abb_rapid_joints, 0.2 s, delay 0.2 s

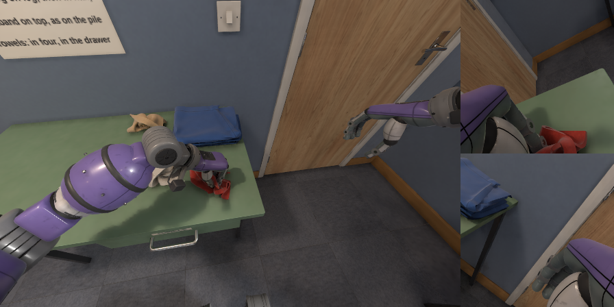R joints 72 112 -46 127 93 -41 21, 405 -378 968, -1 7 -100, 99 10 0, 51, tips 15 14 124, 21 80 126, 4 80 126, -13 80 121. L joints 78 34 -61 113 62 -68 -6, 441 -9 817, 0 0 -100, -31 95 0, 6, tips 15 -30 126, 23 -49 125, 4 -52 126, -13 -48 122. Torso joints 368. Base. Head -9 49. Camera 182 -12 1244, 65 -10 -75, -15 -99 0
T_ROB_R: MoveAbsJ [71.6,111.9,-46.1,127.0,93.0,-41.1,20.7], vmax, fine, tool0;
T_ROB_R: g_MoveTo 50.7;
T_ROB_R: Set_thumb [14.9,14.0,124.5];
T_ROB_R: Set_index [20.6,79.8,125.5];
T_ROB_R: Set_middle [3.8,79.6,125.7];
T_ROB_R: Set_ring [-12.7,80.0,121.3];
T_ROB_L: MoveAbsJ [77.8,33.6,-60.6,113.5,61.9,-67.8,-5.8], vmax, fine, tool0;
T_ROB_L: g_MoveTo 5.6;
T_ROB_L: Set_thumb [15.5,-30.0,125.9];
T_ROB_L: Set_index [22.9,-49.3,125.3];
T_ROB_L: Set_middle [4.4,-51.7,126.2];
T_ROB_L: Set_ring [-12.8,-48.0,122.2];
Set_torso [368.0];
Set_base [0.0,0.0,0.0];
Set_head [-8.7,48.7];

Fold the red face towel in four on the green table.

T_ROB_R: Set_thumb [14.9,14.1,124.5];
T_ROB_R: Set_ring [-12.9,79.6,121.1];
T_ROB_L: MoveAbsJ [79.5,33.5,-59.2,115.3,61.3,-70.4,-1.0], vmax, fine, tool0;
T_ROB_L: g_MoveTo 0.0;
T_ROB_L: Set_thumb [16.9,-54.9,117.9];
T_ROB_L: Set_index [20.1,-37.8,121.1];
T_ROB_L: Set_middle [4.8,-43.8,122.2];
T_ROB_L: Set_ring [-12.6,-47.5,121.2];
